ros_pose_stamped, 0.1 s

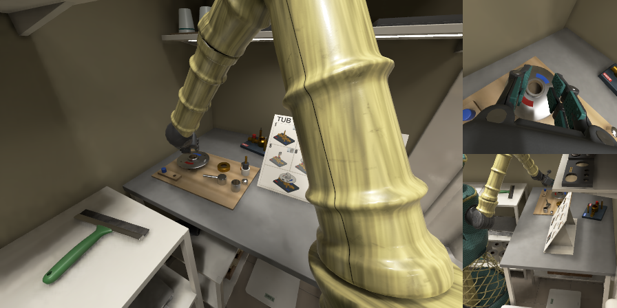R 835 -244 111, 71 -33 -62, -43 -91 0, 42. Base. Head -30 31. Camera 128 -46 495, 74 -43 -52, -51 -86 0
pose: {position: {x: 0.8346, y: -0.2441, z: 0.1109}, orientation: {x: 0.878, y: -0.196, z: 0.427, w: 0.095}}
gripper: {position: 0.0418}
base: {forward: 0.0000, left: 0.0000, turn_left: 0.000}
head: {pan: -0.530, tilt: 0.541}

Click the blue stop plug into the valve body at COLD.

pose: {position: {x: 0.8317, y: -0.1923, z: 0.1069}, orientation: {x: 0.882, y: -0.160, z: 0.436, w: 0.080}}
base: {forward: 0.0001, left: 0.0000, turn_left: 0.000}
